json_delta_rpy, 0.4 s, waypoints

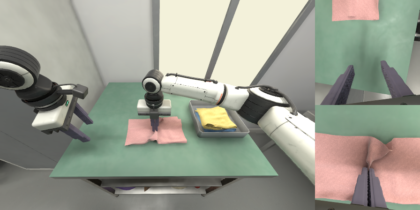R 453 12 22, 0 0 -100, -1 -100 0, 2. L 378 265 119, 15 0 -99, -96 -23 -15, 61. Base. Head 0 43. Camera 153 0 456, 73 0 -68, 0 -100 0

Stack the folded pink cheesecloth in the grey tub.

{"right": {"position": {"x": 4.0, "y": -6.4, "z": 137.7}, "rotation": {"roll": 0.0, "pitch": 0.1, "yaw": 0.3}, "grip": 0.00}, "left": {"position": {"x": -0.1, "y": 0.1, "z": -0.2}, "rotation": {"roll": 0.0, "pitch": -0.1, "yaw": 0.0}}}
